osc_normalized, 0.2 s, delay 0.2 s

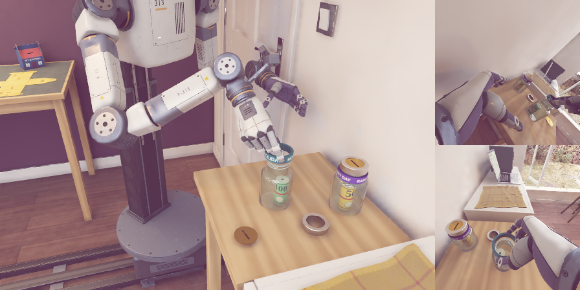R 634 -158 159, 42 33 -84, 62 -79 0, 42, tips 15 7 124, 15 83 125, 6 45 63, -10 42 56, -22 42 51. L 509 95 151, 43 -85 -31, -89 -45 0, 96, tips 15 12 123, 21 -106 124, 4 -106 125, -13 -107 122, -28 -104 102. Camera 941 -765 557, -54 67 -50, 78 63 0

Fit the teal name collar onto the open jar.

[0.018, -0.004, -0.058, 0.000, 0.000, 0.000, 0.44, 0.000, 0.000, 0.000, 0.000, 0.000, 0.000, 0.000, 0.000, 0.000, 0.000, 0.000, 0.000, 0.000, 0.000, 0.000, 0.000, 0.000, 0.000, 0.000, 0.000, 0.000, -1.00, 0.000, 0.000, 0.000, 0.000, 0.000, 0.000, 0.000, 0.000, 0.000, 0.000, 0.000, 0.000, 0.000, 0.000, 0.000]
